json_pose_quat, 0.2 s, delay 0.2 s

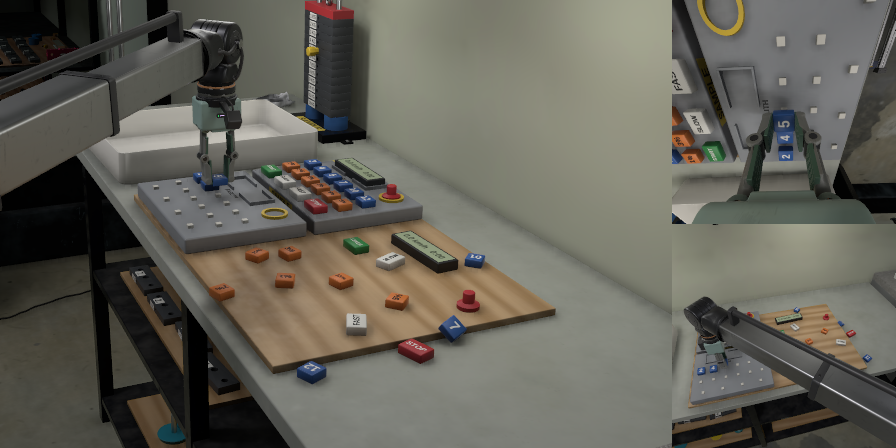R 744 623 82, 0 0 -100, -100 4 0, 26. Base. Camera 169 -889 618, 44 82 -36, 89 -46 3
{"arm": {"position": [0.744, 0.623, 0.082], "rotation": [0.000, 0.693, -0.721, -0.001], "gripper": 0.026}, "base": [0.000, 0.000, 0.000]}

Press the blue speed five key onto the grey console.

{"arm": {"position": [0.744, 0.623, 0.065], "gripper": 0.000}}
